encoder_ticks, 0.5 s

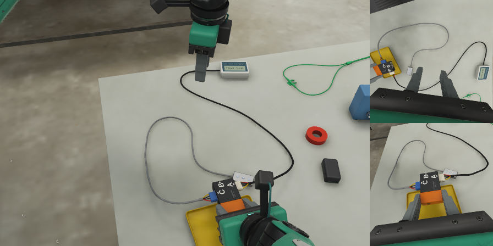R joints 119 18 -147 108 -134 -17 50, 547 11 79, 5 75 -66, 100 -6 1, 44. L joints 118 47 -109 103 109 -90 23, 563 251 237, -3 3 -100, 50 87 1, 38. Torso joints 585. Camera 334 -309 719, 22 64 -73, 95 -32 1
3399,2251,376,3276,518,1859,2617,44,3395,2577,804,3223,3292,1025,2314,38,585

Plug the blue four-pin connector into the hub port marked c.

3348,2301,377,3282,445,1871,2611,34,3395,2578,803,3224,3291,1025,2314,38,585
